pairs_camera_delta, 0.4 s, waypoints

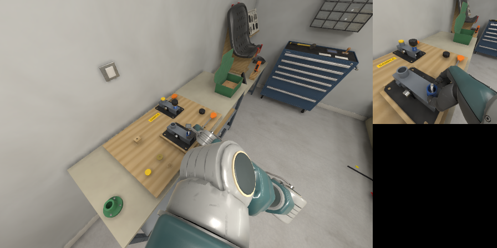R 20 65 787, -51 39 77, 37 -71 60, 16, tips 15 25 124, 15 66 125, 6 45 63, -10 43 56, -22 42 50. Base. Head -68 49. Camera 750, 0 -66 -75

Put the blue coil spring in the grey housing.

position x=+1 y=-8 z=-6 grip=+5 thumb thumb_x=+0 thumb_y=-3 thumb_z=+0 index index_x=+0 index_y=+3 index_z=+0 middle middle_x=+0 middle_y=+0 middle_z=+0 ring ring_x=+0 ring_y=+0 ring_z=+0 little little_x=+0 little_y=+0 little_z=+0 | base forward=+0 left=+0 turn_left=+0.0
